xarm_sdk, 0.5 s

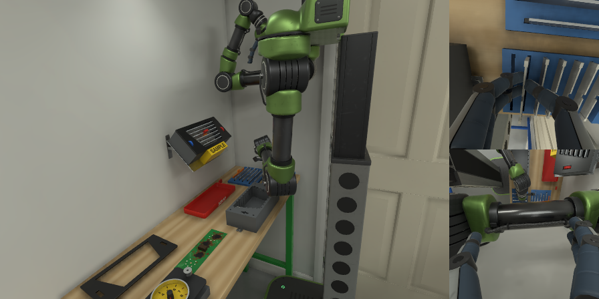R 253 -230 1513, 0 0 -100, 100 0 0, 126, tips 0 -75 146, 12 74 147, -12 74 147. L 241 -211 896, 0 0 -100, -12 -99 0, 0, tips 0 7 144, 12 -7 146, -12 -7 146. Base. Camera -54 969 1471, 40 -86 -31, -92 -40 -7
right.set_servo_cartesian([253.0, -230.1, 1513.3, -179.9, -0.1, 90.0])
right.set_gripper_position(850)
right.move_thumb(0.0, -74.9, 145.6)
right.move_index(11.5, 73.6, 146.7)
right.move_middle(-11.5, 73.6, 146.7)
left.set_servo_cartesian([240.6, -210.9, 895.7, 180.0, -0.1, -6.7])
left.set_gripper_position(0)
left.move_thumb(0.0, 7.2, 144.5)
left.move_index(11.5, -6.5, 146.3)
left.move_middle(-11.5, -6.8, 146.1)
base.move(0.0, 0.0, 0.0)

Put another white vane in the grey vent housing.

right.set_servo_cartesian([252.8, -229.9, 1513.4, -179.8, -0.1, 90.0])
left.set_servo_cartesian([250.6, -119.6, 959.2, 180.3, 1.3, -6.7])
left.set_gripper_position(2)
left.move_thumb(0.0, -7.7, 137.4)
left.move_index(11.5, 5.6, 140.6)
left.move_middle(-11.5, 4.9, 140.6)
